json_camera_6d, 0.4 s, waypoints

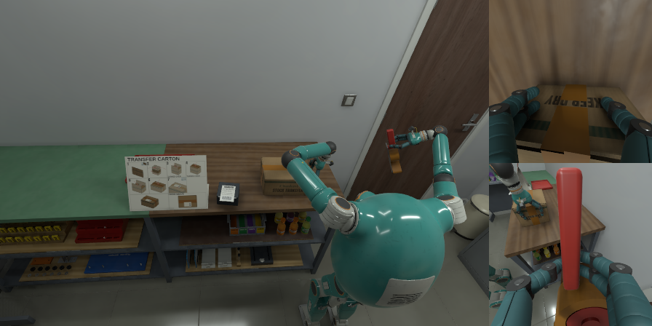R 885 -113 1531, -81 25 52, 26 -65 71, 16, tips 0 -17 145, 12 16 146, -12 16 146. L 408 68 1548, -22 64 74, -4 75 -66, 92, tips 0 55 146, 12 -54 147, -12 -54 146. Base. Camera 1135, 4 -75 -66
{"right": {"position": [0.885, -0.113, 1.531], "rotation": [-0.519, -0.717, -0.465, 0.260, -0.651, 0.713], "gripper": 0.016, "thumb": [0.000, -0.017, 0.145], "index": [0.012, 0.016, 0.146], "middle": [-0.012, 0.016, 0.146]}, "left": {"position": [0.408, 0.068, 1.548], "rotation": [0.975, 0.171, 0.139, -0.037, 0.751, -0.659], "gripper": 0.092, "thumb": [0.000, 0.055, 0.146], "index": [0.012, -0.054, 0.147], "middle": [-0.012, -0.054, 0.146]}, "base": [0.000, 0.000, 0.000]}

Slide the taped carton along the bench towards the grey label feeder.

{"right": {"position": [0.885, -0.114, 1.530], "rotation": [-0.524, -0.714, -0.465, 0.260, -0.653, 0.711], "gripper": 0.001, "thumb": [0.000, 0.009, 0.133], "index": [0.012, -0.006, 0.137], "middle": [-0.012, -0.009, 0.132]}, "left": {"position": [0.351, 0.069, 1.543], "rotation": [0.975, 0.170, 0.142, -0.035, 0.751, -0.660], "gripper": 0.092, "thumb": [0.000, 0.055, 0.146], "index": [0.012, -0.054, 0.147], "middle": [-0.012, -0.053, 0.146]}, "base": [0.000, 0.000, 0.000]}
